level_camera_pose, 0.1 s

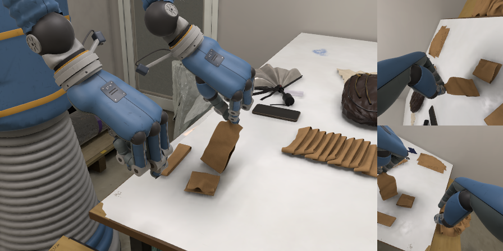R -94 455 675, 7 99 12, 87 1 -50, 14, tips 26 47 198, 28 104 200, 11 70 120, -18 65 107. L 120 457 911, 29 87 39, -81 0 59, 0, tips 27 -56 199, 32 -81 199, 11 -72 101, -18 -69 90. Camera 1411, 0 47 88, 100 0 0
R477614419507599512587501450014t500500500i500500500m500500500r500500500 L530614478529587539419500559000t500500500i500500500m500500500r500500500

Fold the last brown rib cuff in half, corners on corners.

R477614419507599513587501450014 L534621485519595525419501559000t501482495i502513495
